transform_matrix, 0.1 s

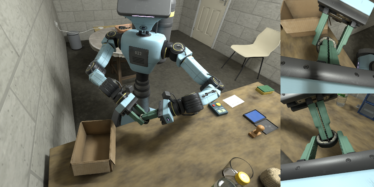R 544 204 141, 12 86 -49, 97 0 25, 49. L 541 212 153, 26 -82 -51, -96 -20 -17, 2. Camera 935 324 648, -71 -25 -66, -37 93 4
right matrix: -0.220 0.968 0.124 0.544 0.503 0.004 0.864 0.204 0.836 0.253 -0.488 0.141; gripper: 0.049
left matrix: -0.037 -0.964 0.264 0.541 -0.539 -0.204 -0.817 0.212 0.841 -0.172 -0.512 0.153; gripper: 0.002

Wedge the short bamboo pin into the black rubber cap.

right matrix: -0.222 0.968 0.119 0.544 0.501 0.008 0.865 0.204 0.836 0.252 -0.487 0.142; gripper: 0.037
left matrix: -0.038 -0.965 0.261 0.543 -0.543 -0.199 -0.816 0.211 0.839 -0.172 -0.516 0.147; gripper: 0.000
